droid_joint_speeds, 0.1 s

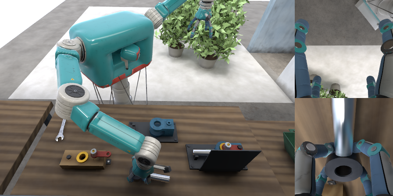R joints 83 45 -97 57 105 -77 125, 566 -325 42, -12 -6 -99, -15 -98 8, 52, tips 0 -23 122, 22 0 122, 0 42 123, -43 0 123. L joints 143 100 -114 121 -57 98 -46, 310 371 349, 0 0 -100, 0 -100 0, 126, tips 0 73 123, 73 0 123, 0 -73 123, -73 0 123. Torso joints 461. Base. Camera 759 -487 727, -50 50 -70, 70 72 1

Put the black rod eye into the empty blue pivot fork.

[0.18, 0.27, 0.17, 0.55, -0.10, -0.27, -1.56, 0.71, 0.000, 0.000, 0.000, 0.000, 0.000, 0.000, 0.000, 0.000, 0.000, 0.000, 0.000, 0.000, 0.00, 0.00, 0.00, 0.01, 0.00, 0.00, 0.01, 0.00, 0.000, 0.000, 0.000, 0.000, 0.000, 0.000, 0.000, 0.000, 0.000, 0.000, 0.000, 0.000, 0.001, 0.000, 0.000, 0.00]
